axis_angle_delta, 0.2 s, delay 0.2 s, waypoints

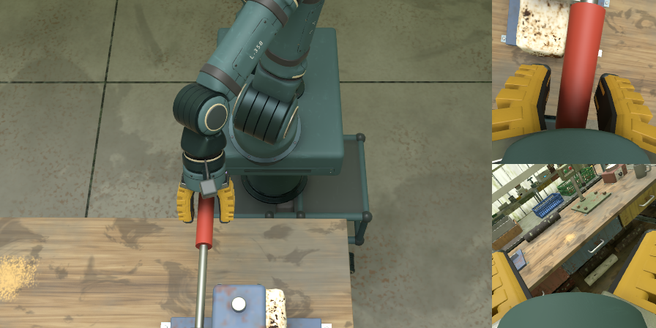R 484 -298 1239, 49 87 -7, 81 -48 -33, 87. L 161 455 1201, 0 50 -87, 100 0 0, 43. Camera 67 937 2232, 2 -49 -87, -100 -1 -2

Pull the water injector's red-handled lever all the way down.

right position: 0.0 0.0 0.0
left position: 0.0 -2.0 1.0; rotation: -0.49 -0.21 -0.85 0.2; gripper: 8.7
